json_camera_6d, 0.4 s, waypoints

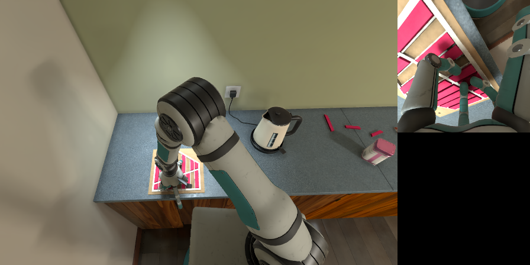R -122 246 915, 0 57 82, -100 3 -2, 27, tips 0 -22 133, 112 -36 129, 12 17 133, -12 17 133, -109 -35 132. Base. Camera 905, 0 -59 -81
{"arm": {"position": [-0.122, 0.246, 0.915], "rotation": [0.038, 0.819, -0.573, -0.999, 0.029, -0.025], "gripper": 0.027, "thumb": [0.000, -0.022, 0.133], "index": [0.112, -0.036, 0.129], "middle": [0.012, 0.017, 0.133], "ring": [-0.012, 0.017, 0.133], "little": [-0.109, -0.035, 0.132]}, "base": [0.000, 0.000, 0.000]}

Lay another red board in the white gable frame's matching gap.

{"arm": {"position": [-0.096, 0.229, 0.903], "rotation": [-0.084, 0.816, -0.572, -0.996, -0.069, 0.048], "gripper": 0.027, "thumb": [0.000, -0.022, 0.133], "index": [0.112, -0.037, 0.129], "middle": [0.013, 0.018, 0.133], "ring": [-0.012, 0.017, 0.133], "little": [-0.113, -0.036, 0.129]}, "base": [0.000, 0.000, 0.000]}
